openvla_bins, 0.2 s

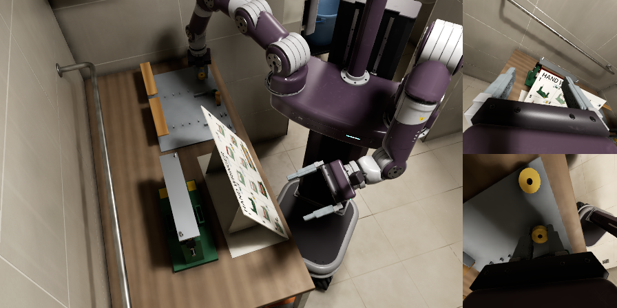R -128 -343 1676, 4 60 80, 100 -7 0, 30. L 168 105 949, -91 38 15, -33 -90 27, 94. Base. Camera 1170, -3 -60 -80

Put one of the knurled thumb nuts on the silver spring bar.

119 147 101 128 128 128 67 128 128 128 128 128 128 255 128 128 128
